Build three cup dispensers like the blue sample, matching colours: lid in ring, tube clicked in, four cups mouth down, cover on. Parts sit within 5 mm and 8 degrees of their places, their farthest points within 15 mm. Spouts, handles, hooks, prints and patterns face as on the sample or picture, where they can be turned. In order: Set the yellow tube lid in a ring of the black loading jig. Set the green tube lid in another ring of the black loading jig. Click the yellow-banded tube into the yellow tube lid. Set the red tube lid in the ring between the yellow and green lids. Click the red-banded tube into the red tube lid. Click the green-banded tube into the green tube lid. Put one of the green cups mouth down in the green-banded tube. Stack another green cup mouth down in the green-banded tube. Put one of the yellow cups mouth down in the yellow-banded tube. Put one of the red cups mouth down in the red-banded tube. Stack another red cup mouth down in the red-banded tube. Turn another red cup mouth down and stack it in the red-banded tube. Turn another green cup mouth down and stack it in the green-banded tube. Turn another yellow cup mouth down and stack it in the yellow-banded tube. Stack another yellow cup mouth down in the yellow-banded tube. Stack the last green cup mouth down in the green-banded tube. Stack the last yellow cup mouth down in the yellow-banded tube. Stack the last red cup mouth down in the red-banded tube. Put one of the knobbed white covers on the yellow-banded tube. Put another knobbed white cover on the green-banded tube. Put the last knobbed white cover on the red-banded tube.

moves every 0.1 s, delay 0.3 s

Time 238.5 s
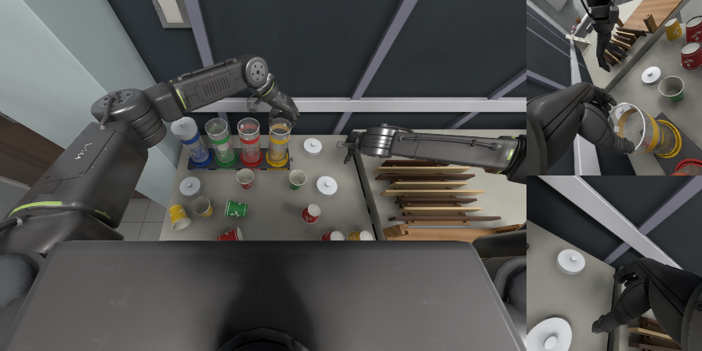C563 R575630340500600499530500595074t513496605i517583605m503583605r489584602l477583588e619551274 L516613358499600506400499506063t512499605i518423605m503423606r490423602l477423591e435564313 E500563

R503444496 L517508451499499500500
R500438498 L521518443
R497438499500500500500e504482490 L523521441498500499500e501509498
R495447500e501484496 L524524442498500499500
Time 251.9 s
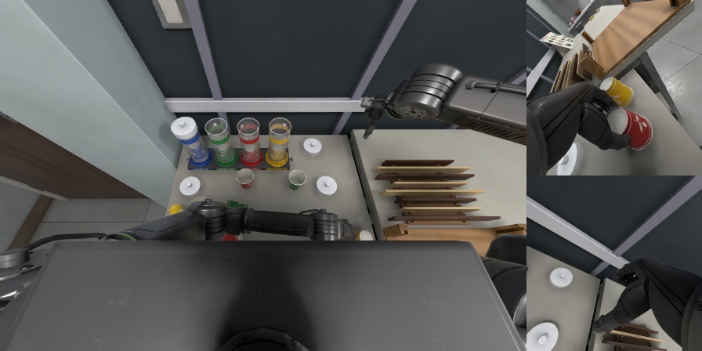C563 R575595340500600500530500595074t513496605i517583605m503583605r489584602l477583588e623541267 L560651270500600500400500491044t513489604i518434606m503433605r490438603l477436592e462612276 E500563

L465458537499503500500e470472541
L465458538499503500500e469471537
L465458538500503500500e468464538
L464458537500504500500e467462535
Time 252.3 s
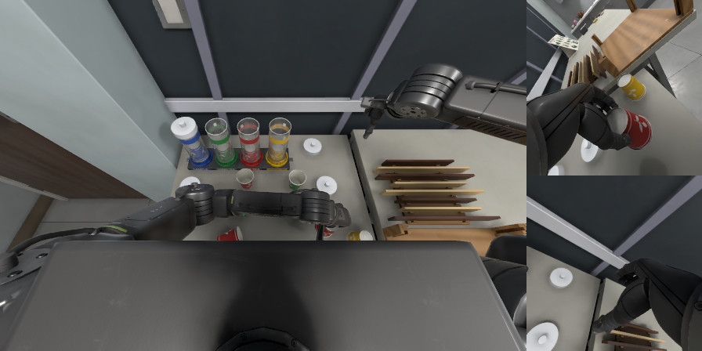C563 R575595340500600500530500595074t513496605i517583605m503583605r489584602l477583588e623541266 L550637281501600500400501493043t513489604i518434606m503433605r490438603l477437592e453605288 E500563

L464458537500505500500e465455534
L464458538500505500500e465454529
L464458538500505501500e466456523
L463460539500505501500
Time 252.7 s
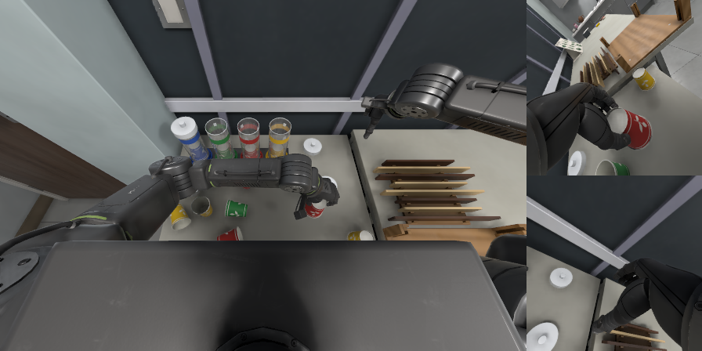C563 R575595340500600500530500595074t513496605i517583605m503583605r489584602l477583588e623541266 L538622295501600500400501497043t513489604i518434606m503433605r490438603l477437592e441593301 E500563

L463462540500505500500
L462465542500505500500
L461468544500505500500
L460473545500505500500e474472502
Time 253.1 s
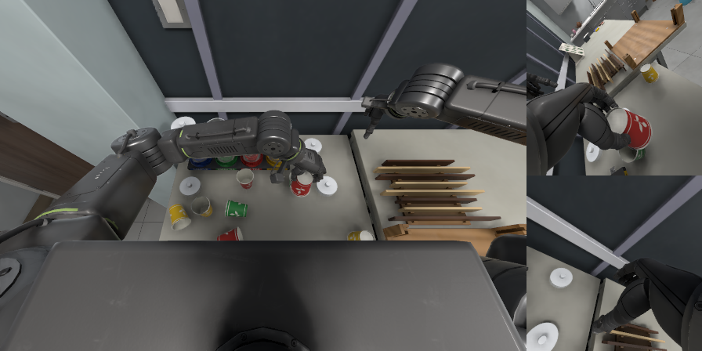C563 R575595340500600500530500595074t513496605i517583605m503583605r489584602l477583588e623541266 L524607310501600500400501504043t513489604i518434606m503433605r490438603l477437592e430579307 E500563

L460476546500505500500e476470502
L460479547500505500500e480473501
L460482548500504501500e484473501
L460485549500504501500e488471502
